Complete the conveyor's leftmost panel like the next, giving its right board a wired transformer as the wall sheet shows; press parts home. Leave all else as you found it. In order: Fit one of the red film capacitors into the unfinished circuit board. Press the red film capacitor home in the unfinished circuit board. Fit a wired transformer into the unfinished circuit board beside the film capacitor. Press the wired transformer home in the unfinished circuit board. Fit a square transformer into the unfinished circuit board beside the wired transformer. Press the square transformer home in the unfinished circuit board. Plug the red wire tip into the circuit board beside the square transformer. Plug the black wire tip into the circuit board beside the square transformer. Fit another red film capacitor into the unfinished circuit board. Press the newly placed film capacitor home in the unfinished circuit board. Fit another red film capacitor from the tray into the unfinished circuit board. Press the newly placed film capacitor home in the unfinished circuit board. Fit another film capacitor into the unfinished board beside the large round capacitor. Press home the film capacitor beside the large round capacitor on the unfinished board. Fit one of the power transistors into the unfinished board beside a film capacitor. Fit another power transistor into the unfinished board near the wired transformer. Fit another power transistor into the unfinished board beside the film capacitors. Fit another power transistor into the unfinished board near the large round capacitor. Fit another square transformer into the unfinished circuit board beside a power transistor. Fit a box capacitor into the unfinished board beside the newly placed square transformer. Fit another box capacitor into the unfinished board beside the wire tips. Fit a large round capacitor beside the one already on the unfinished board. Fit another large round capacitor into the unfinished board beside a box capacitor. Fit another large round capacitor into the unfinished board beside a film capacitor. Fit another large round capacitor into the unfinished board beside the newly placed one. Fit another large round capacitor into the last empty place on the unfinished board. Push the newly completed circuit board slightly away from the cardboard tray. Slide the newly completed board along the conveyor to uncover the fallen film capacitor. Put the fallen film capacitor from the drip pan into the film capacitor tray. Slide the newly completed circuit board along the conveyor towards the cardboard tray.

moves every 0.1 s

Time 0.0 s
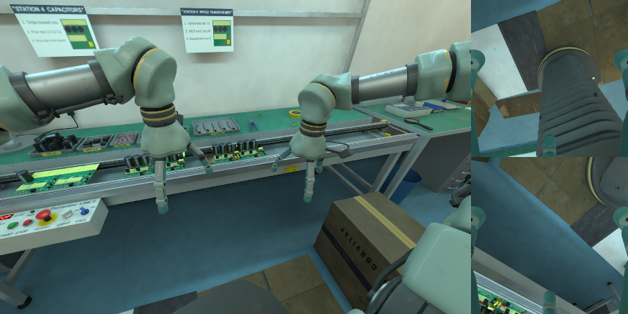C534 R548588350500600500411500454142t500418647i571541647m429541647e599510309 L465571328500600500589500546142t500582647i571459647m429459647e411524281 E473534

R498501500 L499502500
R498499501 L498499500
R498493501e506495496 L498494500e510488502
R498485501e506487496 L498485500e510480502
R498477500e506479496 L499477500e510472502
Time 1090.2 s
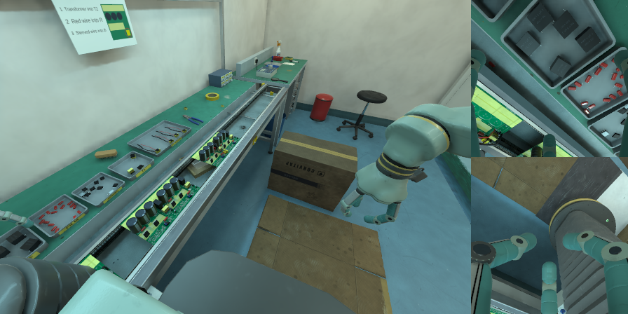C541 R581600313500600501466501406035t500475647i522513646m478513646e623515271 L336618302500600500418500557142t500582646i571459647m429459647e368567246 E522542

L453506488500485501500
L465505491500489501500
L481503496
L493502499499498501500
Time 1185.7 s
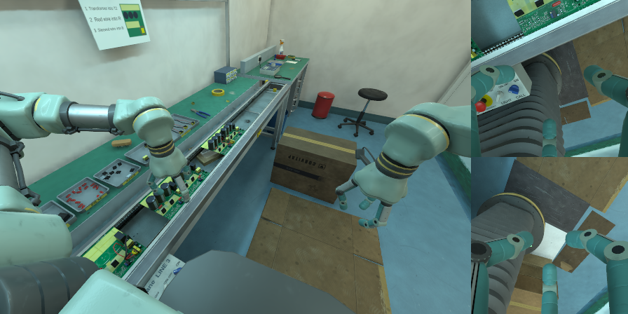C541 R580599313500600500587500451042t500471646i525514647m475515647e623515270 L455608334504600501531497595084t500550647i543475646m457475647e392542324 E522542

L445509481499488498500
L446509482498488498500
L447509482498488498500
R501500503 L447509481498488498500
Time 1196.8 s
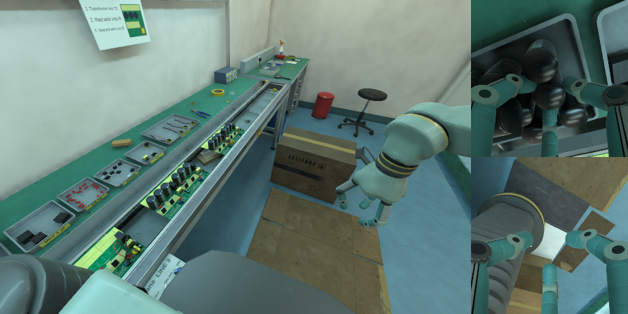C541 R581600313500600500587500451042t500471646i525514647m475515647e623516271 L316639296500600500529500596032t500524647i521488647m479488647e366564254 E522542

Lt500499500i496503500m501500500
Lt500496498i496503498m506503497
Lt500490495i488507494m514508493
Lt500487495i486508493m517510492
Lm515509493
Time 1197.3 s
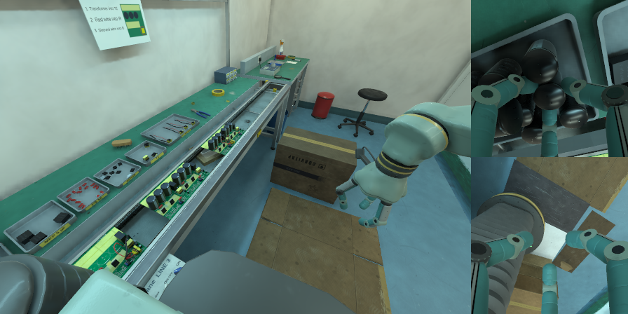C541 R581599313500600500587500451042t500471646i525514647m475515647e624516271 L316639296500600500529500596029t500523646i520489646m480489646e367565254 E522542

hold
Li486507493
hold
hold
R501500505501503504500 L502497501
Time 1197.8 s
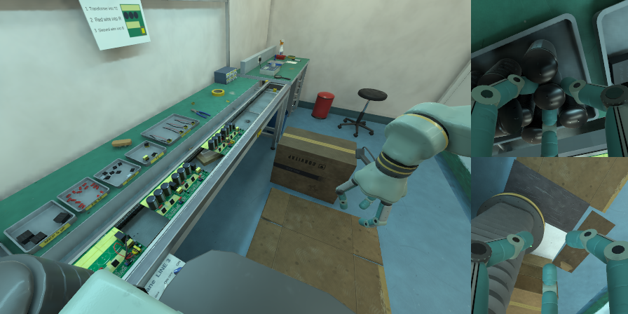C541 R581600313500600500587500451042t500471646i525514647m475515647e624516271 L316639296500600500529500596029t500523646i520489646m480489646e366565254 E522542

R501498507503505507500 L502492501
R501498508503507510500 L502484501
R501498509503507510500 L502478500
R501498509503507510500 L502474501
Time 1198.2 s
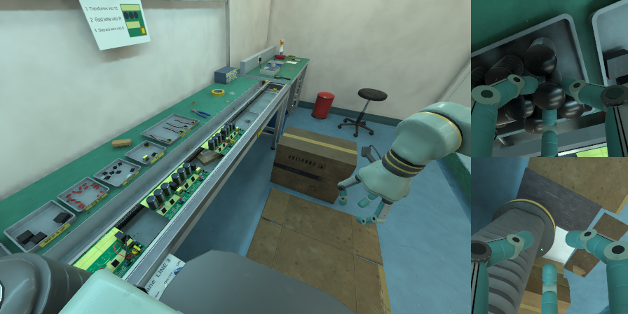C541 R580599315490599504583510445042t500471646i525514647m475515647e628519268 L316634296500600500529500596029t500523646i520489646m480489646e366561254 E522542

R500497509503507510500 L502474501e500488484
R500498509503507510500 L501474501t500487494i484509492m516510491e502489482
R501498509502507510500 L502474501t500485494i482510491m518512491
R501498509502507511500 L506473502t500484493i480511490m520513489
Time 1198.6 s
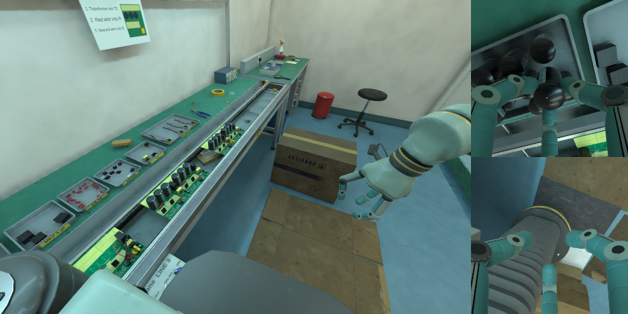C541 R579598318479597509575523438042t500471646i525514647m475515647e632523264 L316624296500600500529500596029t500522646i519489646m480489646e366556253 E522542

R502498508501507511500 L513472504i480511489
R502498508501507511500 L529473508
R502498509502507511500 L545474512
R501498509501507511500 L555476514e507488462
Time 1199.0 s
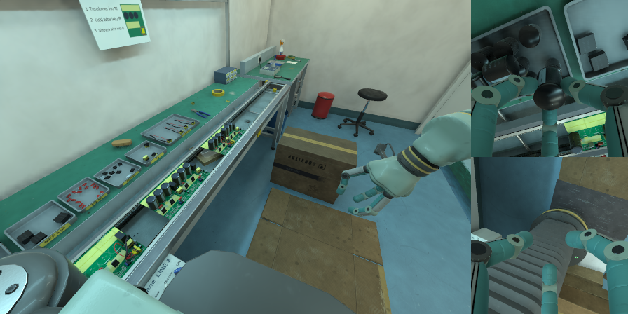C541 R579597320466593514566534432042t500471646i525514647m475515647e636528261 L324614298500600500529500596029t500522646i519489646m480489646e367549248 E522542

R502498509501506511500 L558478515499500498500e508492464
R502499509501506510500 L558484516498504494500e505495476
R502499509501506510500 L559490517497508490500
R501498509500506511500 L559493518496511487500
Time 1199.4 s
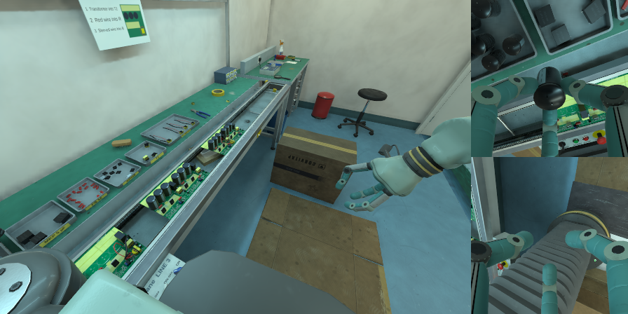C540 R578596322457588518556542429042t500471646i525514647m475515647e638533259 L343607303503600499532500595029t500522646i519489646m480489646e367547246 E522542

R502498509500506511500 L560494518496512486500
R502499509500506511500 L560494518496512486500e501500493
R502499509500506511500 L559495518497512486500e500505494
R502499508500506512500 L559495518498512485500
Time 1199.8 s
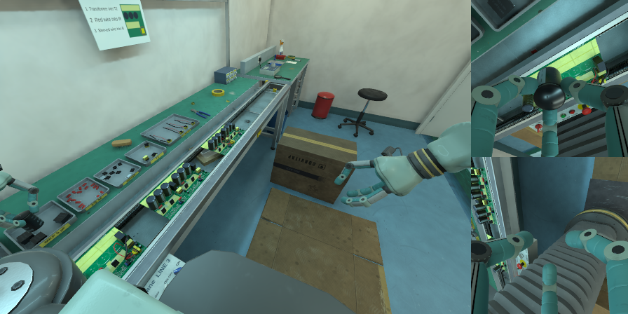C541 R577595325445581522542550424042t500471646i525514647m475515647e640538257 L368604310521597492547497588029t500522646i519489646m480489646e366548253 E522542

R503498508500506512500 L559495518498512485500
R503499508499505511500 L559495518499511485500
R503499509499505511500 L559495518499511485500e500510497
R503499509499505511500e509503475 L559496518499511485500e499514498
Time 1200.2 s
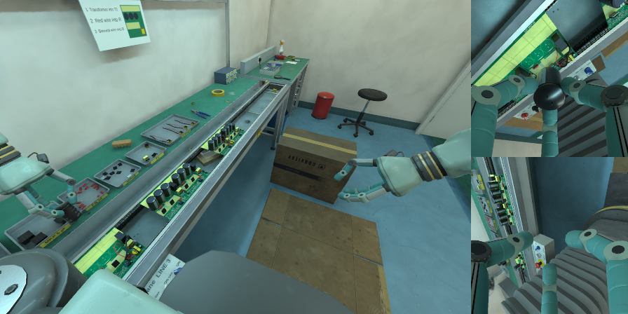C541 R577594327437573526531554422042t500471646i525514647m475515647e642544255 L388603315536592486558490581029t500522646i519489646m480489646e366551263 E522542

R502500509499505512500 L559496518500511485500
R502497509499505512500 L559494518501510485500
R502501508498505512500 L559496518501510484500
R503500508498504512500 L559496518501510484500
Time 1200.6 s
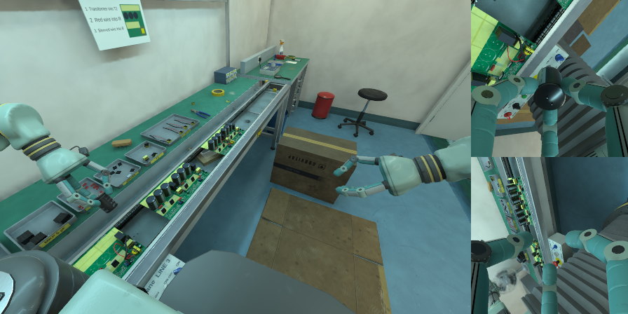C541 R576592329428563529517557420042t500471646i525514647m475515647e643548254 L410600321550584481565478572029t500522646i519489646m480489646e367556274 E522542

R503500509498504511500 L559496518502509484500
R503500509498504511500 L559496518502509484500e501509503
R502500509498504512500 L559495518502508483500
R502500509498504512500 L559495518503508483500
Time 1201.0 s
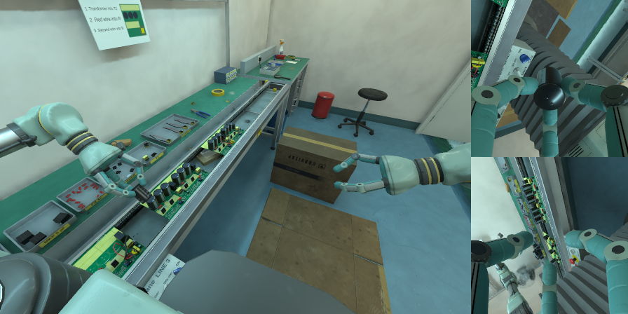C541 R575591332420551532503556417042t500471646i525514647m475515647e643553254 L435597328565572474568461562029t500522646i519489646m480489646e369558288 E522542

R502500509498503512500 L559495518503508483500
R502500509498503512500 L559496518504507483500
R502501509498503512500 L559496519504507483500
R502500509498503512500 L559496519504506483500
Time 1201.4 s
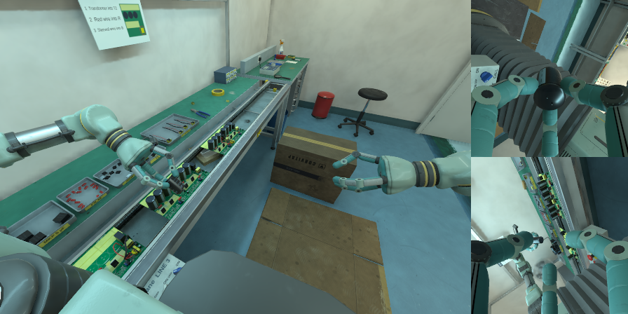C541 R574590334415541534492554416042t500471646i525514647m475515647e643559254 L455595333575560471564446555029t500522646i519489646m480489646e375557302 E522542

R502500509497502512500 L559495519505506483500
R502500508497502512500 L559496519505505483500
R502501509497502512500 L559496519505505483500e511499518
R502501509498502512500 L559496519505505482500e514499519
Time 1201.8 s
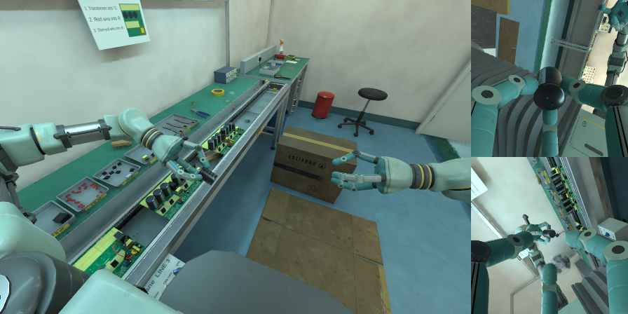C541 R574589336411527536481548415042t500471646i525514647m475515647e642565254 L480593340584543467554429545029t500522646i519489646m480489646e385557317 E522542

R502500509498502513500 L559496519506504482500
R501501509497501513500 L559497519506503483500
R501501509497501512500 L559497520506503483500i481511490m521511489
R501500510497501512500 L559497520506503483500
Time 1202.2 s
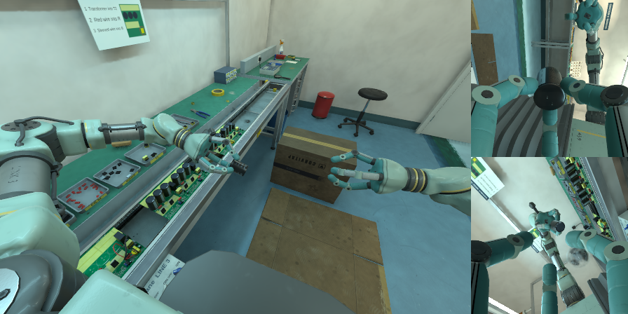C541 R573588338408514537472542414042t500471646i525514647m475515647e641570256 L502590346590526465539415536029t500522646i519489646m480489646e399561331 E522542

R501501509497501512500 L559498520506502482500
R499501510497500512500 L560498520506501482500
R496501510498500511500 L560498519506500483500e529519514
R491501511499500507500 L561498515505500485500
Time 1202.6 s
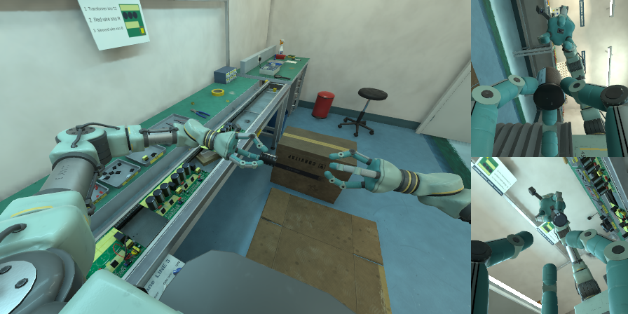C541 R571587341407501537466534412042t500471646i525514647m475515647e638576258 L524588352593508464519406529029t500522646i519489646m480489646e416571341 E522542

R486501511 L559499509504500488500
R485502510500500501500 L550500501502500492500
R489502508e507493489 L537501497
R494503506e509491486 L521501497
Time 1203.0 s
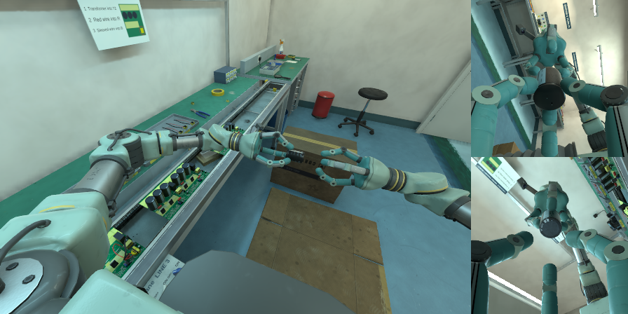C541 R566587343407499537464533412042t500471646i525514647m475515647e636577260 L543587352593499464509404525029t500522646i519489646m480489646e431578345 E522542

L509502500
R501503504
hold
hold
hold
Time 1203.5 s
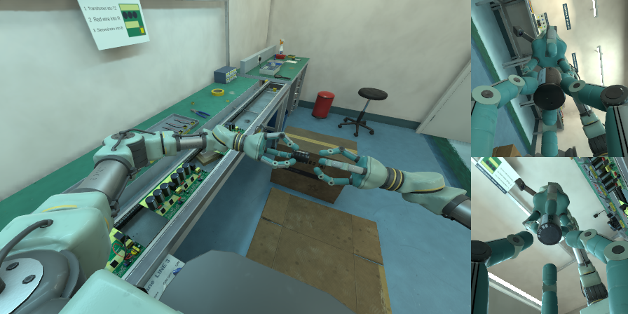C541 R565587344407499537464533413042t500471646i525514647m475515647e636577261 L545586352593499464508404525029t500522646i519489646m480489646e432578346 E522542

R502502503 B499499506
B498496517
L501502503 B498493531
B497491543
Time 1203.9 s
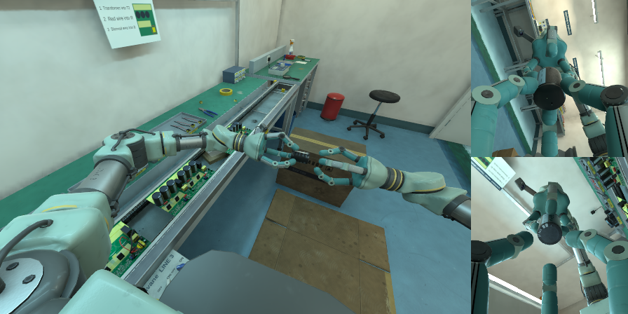C541 R565586343407499537464533413042t500471646i525514647m475515647e637576259 L545586351593499464508404525029t500522646i519489646m480489646e434578347 E522542

B496489553
B494487562
B494485569
L501502503 B494484575
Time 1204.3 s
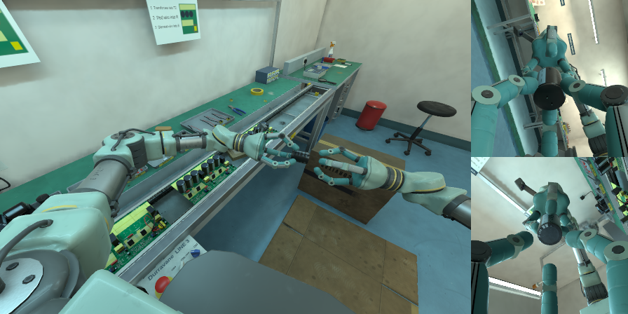C541 R565587343407499537464533412042t500471646i525514647m475515647e637576257 L545586351593499464508404525029t500522646i519489646m480489646e435578347 E522542

Lm520513490 B495483578
B495483579
B495484578
L507494485 B494484575
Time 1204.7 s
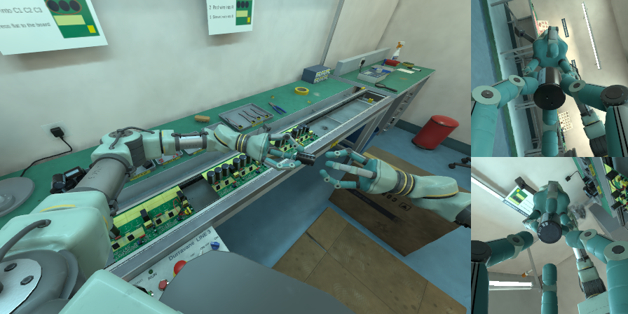C542 R568586335407499537464532412042t500471646i525514647m475515647e643575242 L548586344593498464508404526029t500522646i519489646m480489647e438576337 E522542

R506498487 L505495486 B493485570
B493487562
L502502501500500500500 B495489553
B497491542
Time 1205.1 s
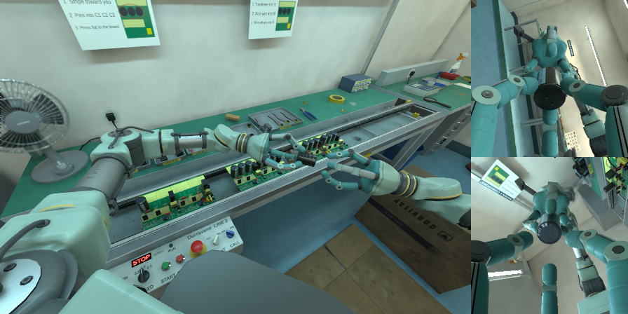C541 R568585337407498538464533413042t500471646i525514647m475515647e642575248 L547585345593499464508403524029t500522646i519489646m480489647e435575343 E522542

B498494531
B499497518
B500499508
B500500508
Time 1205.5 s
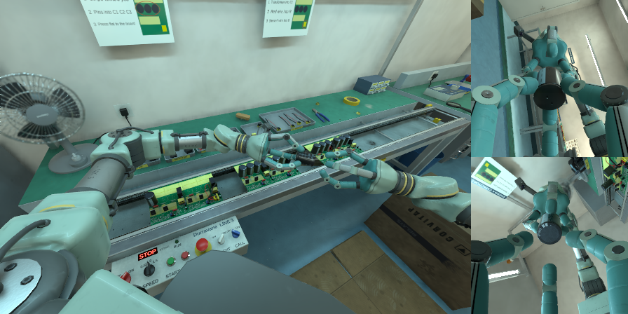C542 R568586336407499537464533412042t500471646i525514647m475515647e642575248 L547586344593498464508404525029t500522646i519489646m480489647e435576338 E522542

B500500516
B501499528
B502499539
B502499549
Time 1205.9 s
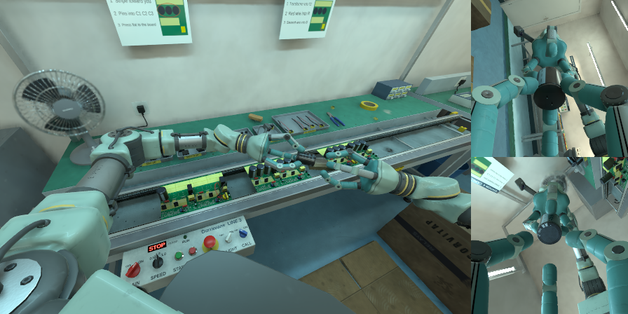C542 R568585337407499537464533413042t500471646i525514647m475515647e642575247 L547585345593499464508403525029t500522646i519489646m480489647e436576341 E522542

B502499558
B503498565
L501501501m521512489 B504498571
B504499576
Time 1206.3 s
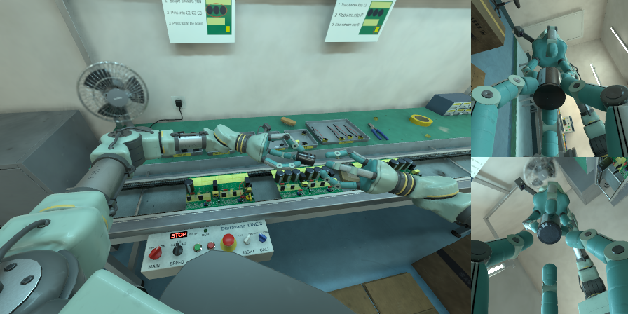C542 R568586336407499537464533412042t500471646i525514647m475515647e643575244 L547585345593499464508404525029t500522646i519489646m480489647e437576340 E522542

B503499580
B504498584
B505497584
B503498582
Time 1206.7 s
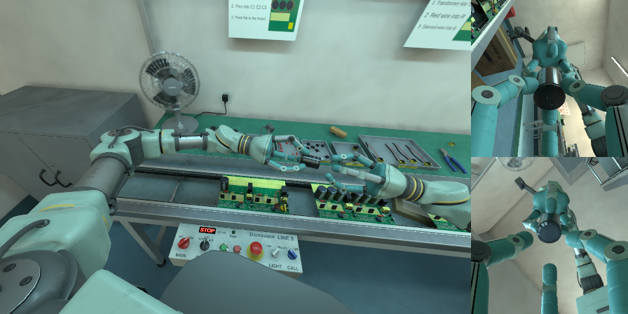C543 R571586330407499537464532412042t500471646i525514647m475515647e648574232 L551586338593498464508404526029t500522646i519489646m480489647e442575332 E522542

B502498579
B502499575
B503500570
B503500564
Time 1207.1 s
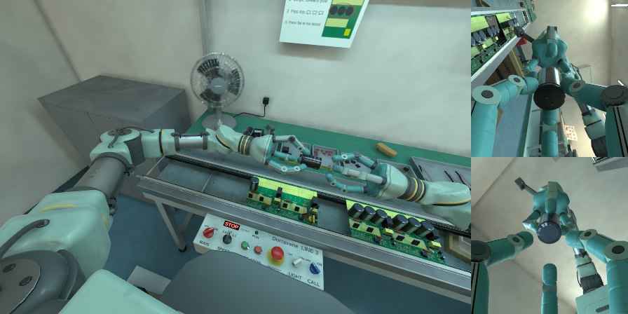C543 R571585331407499537464533412042t500471646i525514647m475515647e647575234 L550585339593498464508404525029t500522646i519489646m480489647e440575334 E522542

B503500556
L503500496 B502499547
B501499538
R502501498 B501499528
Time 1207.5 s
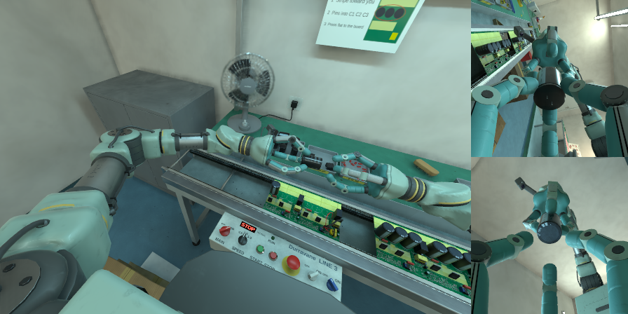C543 R571585330407499537464533413042t500471646i525514647m475515647e647574236 L550585338593498464508403525029t500522646i519489646m480489647e439575333 E522542

B501500517
B500500507
hold
hold
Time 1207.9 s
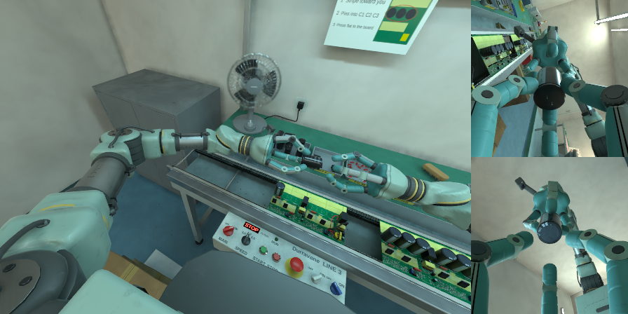C543 R571585330407499537464533412042t500471646i525514647m475515647e647574237 L550585339593498464508404525029t500522646i519489646m480489647e438575332 E522542

R501500497502500499500 L501499496
R500501499510500496500
R497501501520500492500
R496503503527500490500
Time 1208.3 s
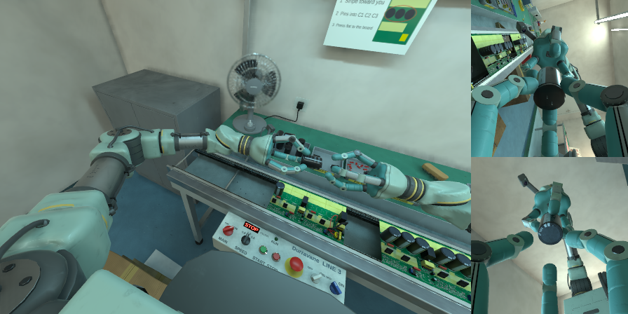C543 R570585330407499538466544417042t500471646i525514647m475515647e647576237 L550585338593498464508404525029t500522646i519489646m480489647e437575332 E522542

R495503503529500489500
R496503503529500489500
R495502503528500489500
R496503503528500489500
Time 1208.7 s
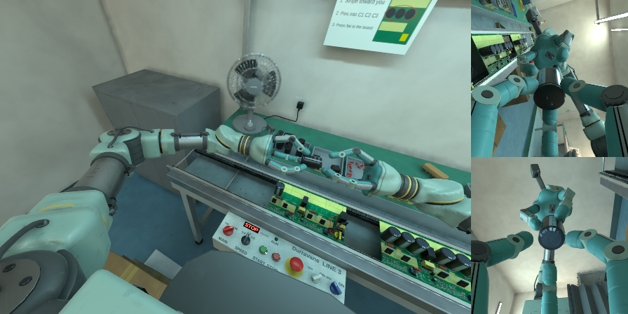C543 R567585332407499537476578443042t500471646i525514647m475515647e645580238 L550585338593498464508404525029t500522646i519489646m480489647e437574332 E522542

R496503503528500489500
R495503503527500489500e488503525
R493503504524500490500
R491502504516500493500
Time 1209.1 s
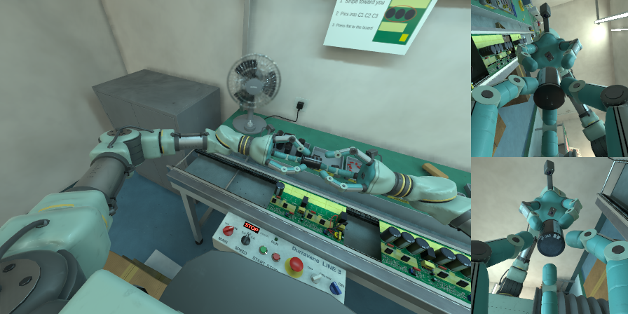C543 R565585333407499537488595472042t500471646i525514647m475515647e644583240 L550585338593498464508404525029t500522646i519489646m480489647e437575332 E522542

R490503504
R490502503
R492502503t500504500i496498500m504497500
R496502501t500505500i495498500
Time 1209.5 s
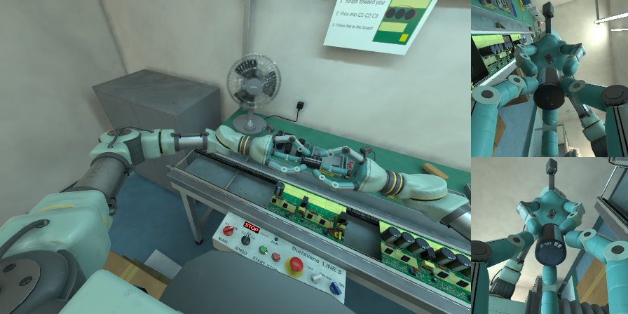C543 R561586335407499537490596475039t500473646i524514647m477514647e642584242 L550585338593498464508404525029t500522646i519489646m480489647e437575332 E522542

Ri495498500m505497500
Rt500505500i495497500m505497500
Rt500505500i499500500m505497500
Rt500502500m501500499
Rt500507497i488493495m511494495
Rt500514493i478487488m520488488
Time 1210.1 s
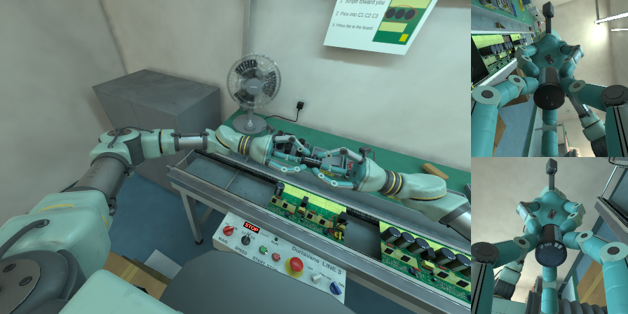C543 R561586335407499537489596475030t500478647i521512647m480512647e642584242 L550585338593498464508404525029t500522646i519489646m480489647e437575332 E522542

Rt500514493
Rt500514493m520489489
Ri479489489
Rt500515493i478488488m521489489
hold
Rm522488488
Rt500516493i477487487
hold
Rt500517492i476487486m523488487
R501503500i475486486
R501504500i475486485m524487486
Rt500518491i474486485m525487486
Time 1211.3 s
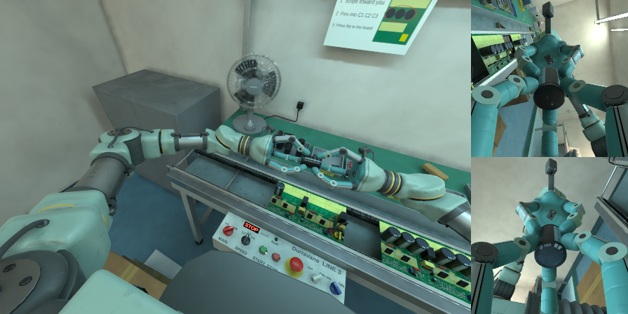C543 R560586335407499537489596475028t500478646i520511646m481511646e642585242 L550585338593499464508404525029t500522646i519489646m480489647e437575332 E522542

Rm525487485
Rt500519491i474486484
Ri473485484m526486485
Rt500520490i473485483m527486484 Lt499491496i490506495m512507494
Lt500499500i499501500m501501500
Lt500501500i501499500m499499500
Lt500503500i502499500m498499500
Lt500504500i502499500m497499500
hold
